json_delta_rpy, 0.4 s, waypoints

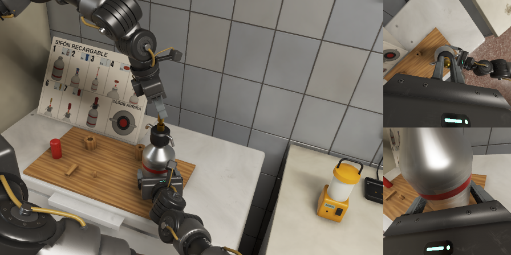R 562 -24 76, 55 77 -31, 81 -58 0, 96. L 562 -24 299, 30 -17 -94, -50 -87 0, 16. Base. Camera -7 -607 842, 62 52 -58, 69 -72 10

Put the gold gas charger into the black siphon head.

{"right": {"position": {"x": 0.5, "y": -0.1, "z": -0.1}, "rotation": {"roll": 0.0, "pitch": 0.1, "yaw": -0.1}, "grip": 0.78}, "left": {"position": {"x": 0.3, "y": -0.3, "z": -6.7}, "rotation": {"roll": 0.0, "pitch": 0.0, "yaw": -0.1}, "grip": 0.09}}
